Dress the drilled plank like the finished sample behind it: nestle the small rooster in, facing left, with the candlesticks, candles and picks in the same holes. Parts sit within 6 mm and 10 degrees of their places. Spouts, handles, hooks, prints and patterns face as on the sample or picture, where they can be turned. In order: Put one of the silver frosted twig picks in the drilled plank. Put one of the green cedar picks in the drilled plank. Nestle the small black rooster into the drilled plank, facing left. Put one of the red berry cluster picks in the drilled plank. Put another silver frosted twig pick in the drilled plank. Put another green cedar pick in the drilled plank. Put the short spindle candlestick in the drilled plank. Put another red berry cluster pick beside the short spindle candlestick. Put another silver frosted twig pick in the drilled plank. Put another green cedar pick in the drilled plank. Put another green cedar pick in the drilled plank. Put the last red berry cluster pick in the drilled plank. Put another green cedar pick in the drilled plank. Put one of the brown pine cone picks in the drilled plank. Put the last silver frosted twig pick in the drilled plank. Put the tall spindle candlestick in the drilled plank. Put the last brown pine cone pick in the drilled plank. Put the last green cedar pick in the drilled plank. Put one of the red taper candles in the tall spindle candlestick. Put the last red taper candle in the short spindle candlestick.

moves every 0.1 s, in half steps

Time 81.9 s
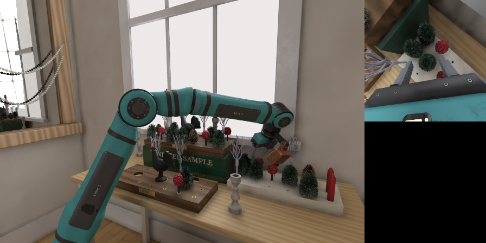C509 R583578473480587546592500539065

R498530500
R498550500
R498560500
R498560500
R498550498
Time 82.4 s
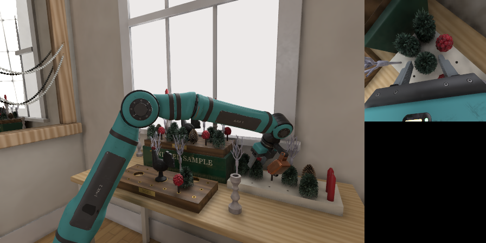C509 R583590473480587546592500539065

R498538498
R498524500
hold
R496502499
hold
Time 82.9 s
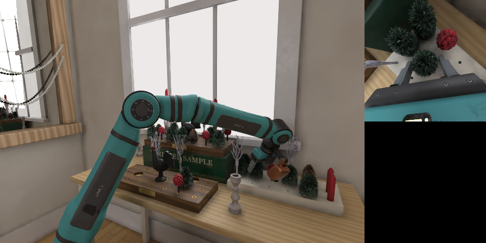C509 R583594473480587546592500539065

hold
R498496500
R498496500500500500487
hold
hold
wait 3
